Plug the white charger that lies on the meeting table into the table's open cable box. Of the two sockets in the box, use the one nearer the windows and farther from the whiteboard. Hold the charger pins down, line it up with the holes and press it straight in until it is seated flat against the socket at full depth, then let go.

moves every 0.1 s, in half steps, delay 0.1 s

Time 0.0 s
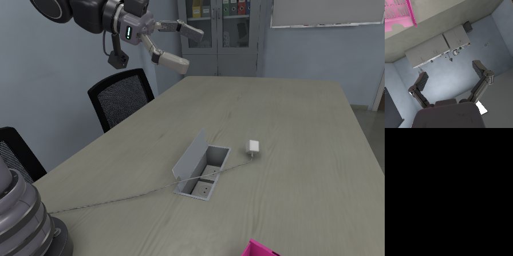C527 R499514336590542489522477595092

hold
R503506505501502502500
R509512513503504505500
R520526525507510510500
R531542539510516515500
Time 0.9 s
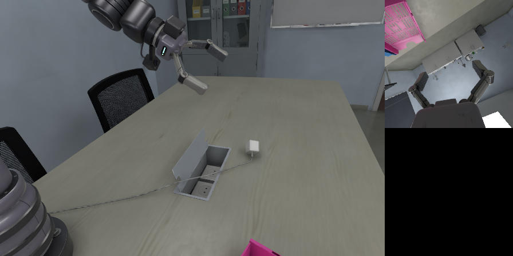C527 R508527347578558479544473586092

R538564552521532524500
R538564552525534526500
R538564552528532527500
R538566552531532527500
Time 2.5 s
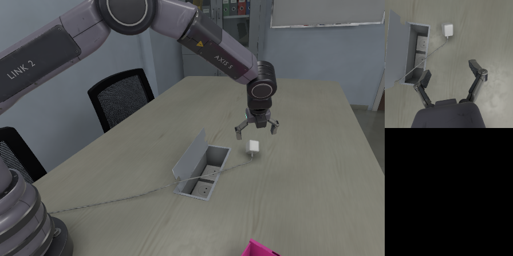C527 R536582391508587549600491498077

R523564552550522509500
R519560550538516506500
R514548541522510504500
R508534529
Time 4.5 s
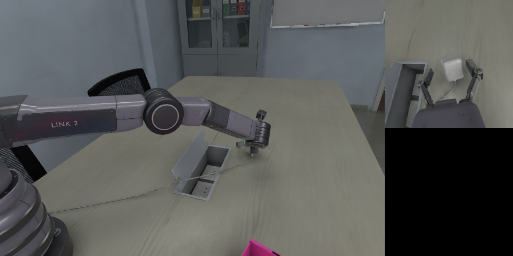C527 R540612424507566575599502489072

hold
R500500500500500500460
R500500500500500500460
R500500500500500500460
R500500500500500500460
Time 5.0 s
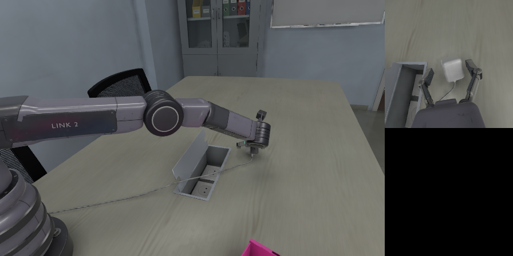C527 R541612424507566575599502488068

R500500500500500500460
R500500500500500500460
R500500500500500500460
R500500500500500500490
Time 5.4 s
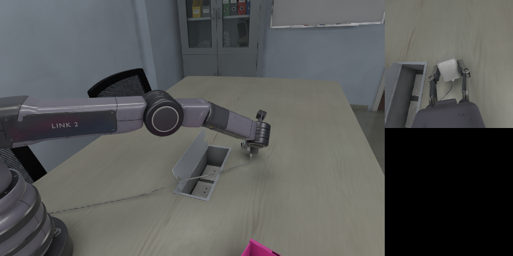C527 R540612424507566575599502489036

R500500500500500500490
R500500500500500500490
hold
hold
R501492497
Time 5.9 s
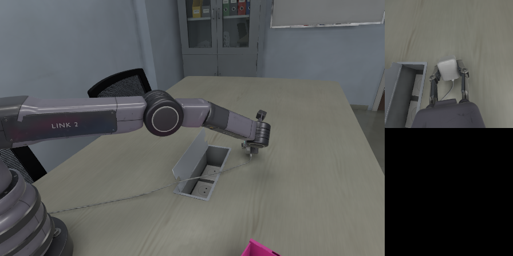C527 R540612424507566575599502488035

R497478492500498500500
R490452485496490498500
R478432479491476494500
R464422472482458488500
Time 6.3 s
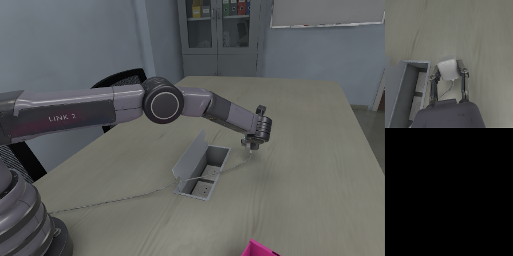C527 R539605422504567574600501493035

R449424467475442485500
R432432464472434483500
R421446462469432483500
R414466462469432483500
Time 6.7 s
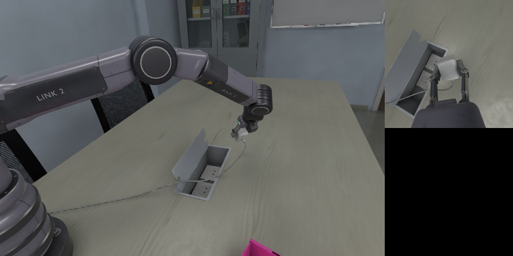C527 R528591414486579560594492533035

R408486461470432484500
R408512464472432483500
R415536468472432483500
R430562475472434483500
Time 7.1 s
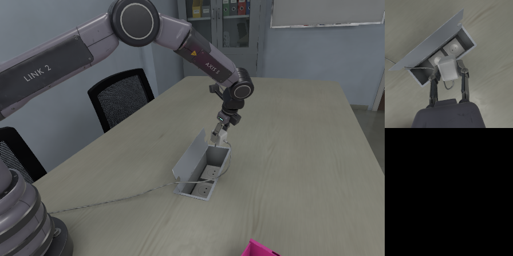C527 R509590406474591532566492574035

R449576482475442485500
R468576488483460490500
R483566492491482494500
R492548498496494498500
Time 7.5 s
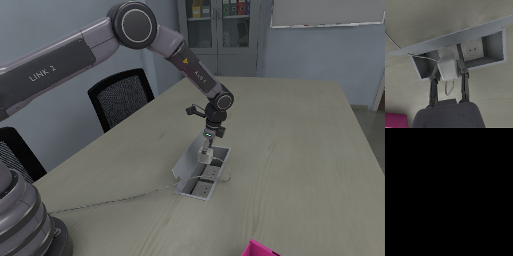C527 R500604402476597509536500593035

R497530499
R501512502
R500504500
R500500500
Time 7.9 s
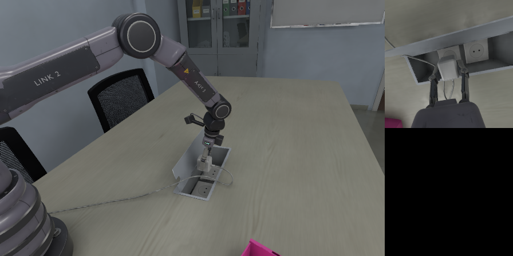C527 R499610402476597508535501594035

hold
hold
hold
hold
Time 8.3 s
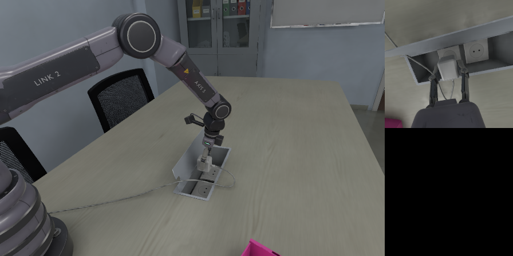C527 R499610402476597508535501594035

hold
hold
hold
hold
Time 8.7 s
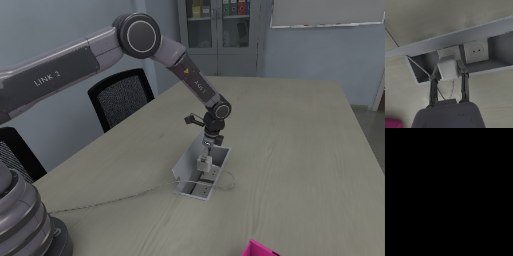C527 R499610402476597508535501594035

hold
R499516498499500498500
R496536498497498495500
R496554498497498495500
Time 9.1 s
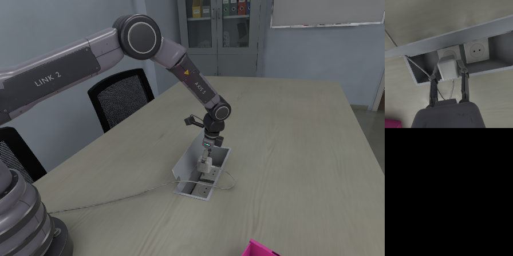C527 R499612402477597507535501594035

R497560499498498494500
R499554498
R497542499
R500532500
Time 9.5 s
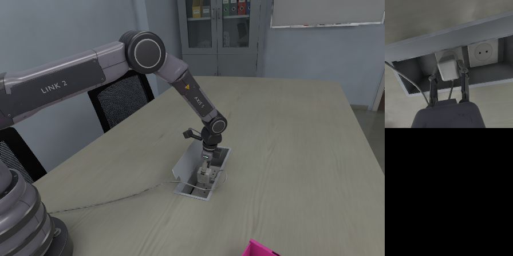C527 R498623402480598506534501594035

R500522500
R502518499
R502516499
R500518500
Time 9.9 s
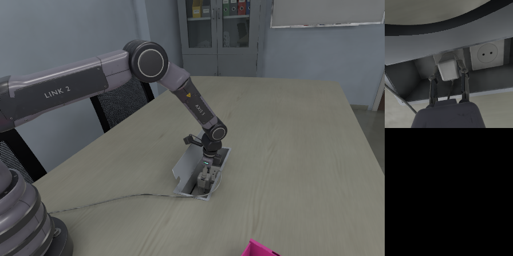C527 R498628402480598506534501594035

R500518500
R498522501
R498524501
R498526501
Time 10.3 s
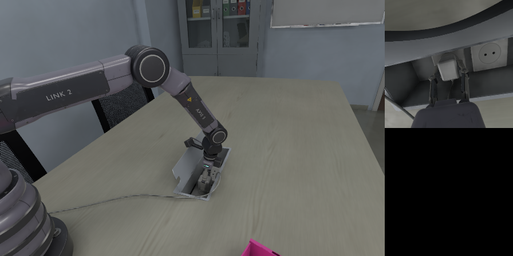C527 R499631402480598506534501594035

R498524501
R498526501
R498528501
hold
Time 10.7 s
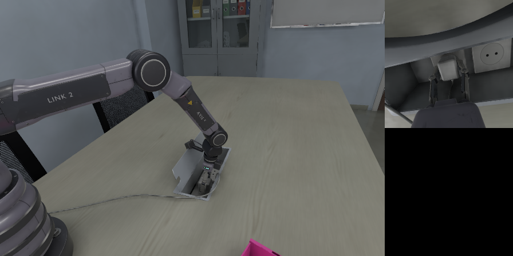C527 R499633402480598506535502594035

hold
R500514500
R498510501
R498504501
R498498501500498500500
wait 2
R500498500500498500521
R500500500
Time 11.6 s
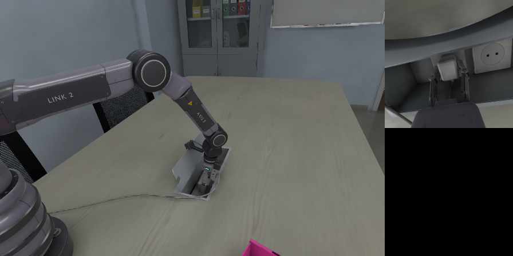C527 R499633402480598506535502594035

hold
hold
R500492500
R502482499
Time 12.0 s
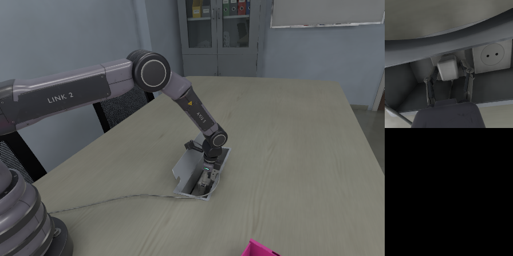C527 R499633402480598506534501594055

R504464499
R504452499
R506442498
R506436498
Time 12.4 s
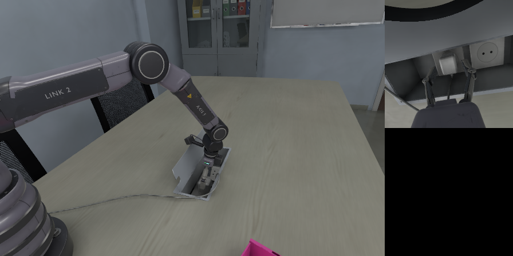C527 R499626402480598506534501594056

R508430497
R508428497
R508426497
R506426498
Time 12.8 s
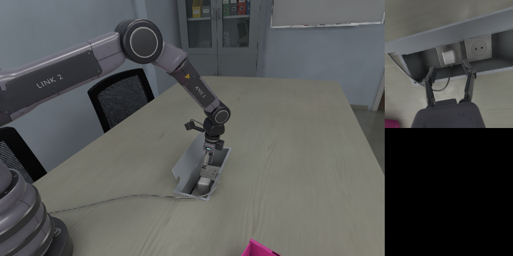C527 R501612401480598506534501594056

R506442498
R504460499
R502482499
R500494500
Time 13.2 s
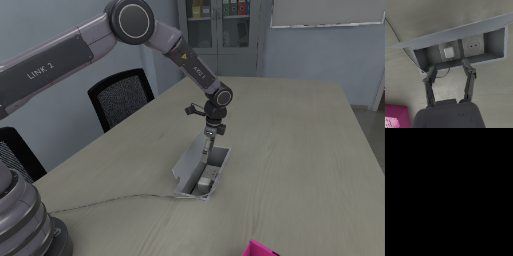C527 R502600401480598506534501594056

hold
hold
hold
hold
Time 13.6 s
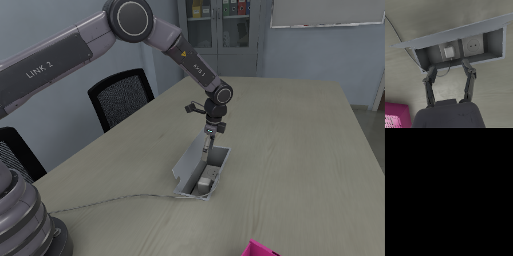C527 R502599401480598506534502594056

hold
hold
hold
hold
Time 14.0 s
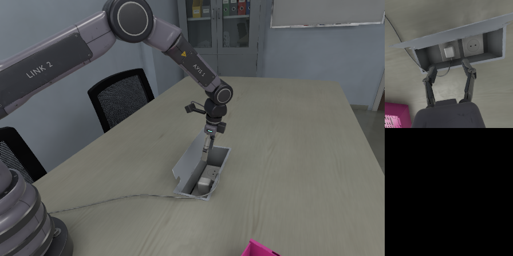C527 R502599401480598506534501594056

done
